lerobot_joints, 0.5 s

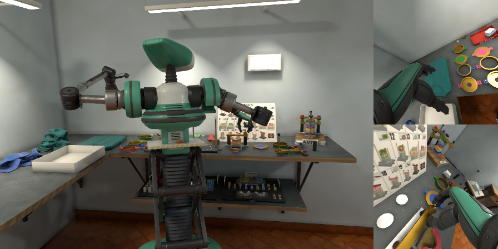R joints -24 62 28 126 33 -114 108, 318 -504 116, 1 1 -100, -14 -99 -1, 33, tips 15 23 124, 24 71 125, 6 71 125, -10 40 66, -21 39 59. L joints 85 95 -50 130 87 -82 37, 398 332 335, 0 1 -100, -100 -1 0, 96, tips 15 12 123, 21 -106 124, 4 -106 125, -13 -107 122, -28 -104 102. Torso joints 265. Base. Camera -1461 140 523, 97 -14 -19, -15 -99 -3
{"right_j1.pos": -24.1, "right_j2.pos": 62.3, "right_j3.pos": 28.5, "right_j4.pos": 125.8, "right_j5.pos": 32.6, "right_j6.pos": -114.1, "right_j7.pos": 107.5, "right_grip.pos": 34, "right_thumb_x.pos": 15.2, "right_thumb_y.pos": 23.3, "right_thumb_z.pos": 123.9, "right_index_x.pos": 23.6, "right_index_y.pos": 71.1, "right_index_z.pos": 125.3, "right_middle_x.pos": 6.3, "right_middle_y.pos": 71.0, "right_middle_z.pos": 125.0, "right_ring_x.pos": -9.7, "right_ring_y.pos": 39.9, "right_ring_z.pos": 65.9, "right_little_x.pos": -21.2, "right_little_y.pos": 38.6, "right_little_z.pos": 59.2, "left_j1.pos": 84.8, "left_j2.pos": 94.5, "left_j3.pos": -50.1, "left_j4.pos": 129.8, "left_j5.pos": 86.8, "left_j6.pos": -82.4, "left_j7.pos": 36.8, "left_grip.pos": 100, "left_thumb_x.pos": 15.1, "left_thumb_y.pos": 12.0, "left_thumb_z.pos": 123.1, "left_index_x.pos": 21.1, "left_index_y.pos": -105.7, "left_index_z.pos": 124.2, "left_middle_x.pos": 4.0, "left_middle_y.pos": -106.2, "left_middle_z.pos": 125.3, "left_ring_x.pos": -12.5, "left_ring_y.pos": -106.9, "left_ring_z.pos": 121.6, "left_little_x.pos": -28.1, "left_little_y.pos": -104.4, "left_little_z.pos": 102.2, "t1.pos": 265.1, "forward.pos": 0.0, "left.pos": 0.0, "turn_left.pos": 0.0}

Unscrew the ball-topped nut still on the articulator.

{"right_j1.pos": -23.5, "right_j2.pos": 79.1, "right_j3.pos": 20.6, "right_j4.pos": 117.4, "right_j5.pos": 53.0, "right_j6.pos": -114.4, "right_j7.pos": 136.5, "right_grip.pos": 34, "right_thumb_x.pos": 15.4, "right_thumb_y.pos": 23.7, "right_thumb_z.pos": 123.9, "right_index_x.pos": 23.6, "right_index_y.pos": 71.1, "right_index_z.pos": 125.3, "right_middle_x.pos": 6.2, "right_middle_y.pos": 70.2, "right_middle_z.pos": 125.0, "right_ring_x.pos": -9.8, "right_ring_y.pos": 39.8, "right_ring_z.pos": 65.9, "right_little_x.pos": -20.5, "right_little_y.pos": 38.8, "right_little_z.pos": 58.9, "left_j1.pos": 84.9, "left_j2.pos": 94.5, "left_j3.pos": -50.0, "left_j4.pos": 129.8, "left_j5.pos": 86.9, "left_j6.pos": -82.5, "left_j7.pos": 36.8, "left_grip.pos": 100, "left_thumb_x.pos": 15.1, "left_thumb_y.pos": 12.0, "left_thumb_z.pos": 123.1, "left_index_x.pos": 21.1, "left_index_y.pos": -105.7, "left_index_z.pos": 124.2, "left_middle_x.pos": 4.0, "left_middle_y.pos": -106.2, "left_middle_z.pos": 125.3, "left_ring_x.pos": -12.5, "left_ring_y.pos": -106.9, "left_ring_z.pos": 121.6, "left_little_x.pos": -28.1, "left_little_y.pos": -104.4, "left_little_z.pos": 102.2, "t1.pos": 264.5, "forward.pos": -0.1, "left.pos": -0.1, "turn_left.pos": 0.0}
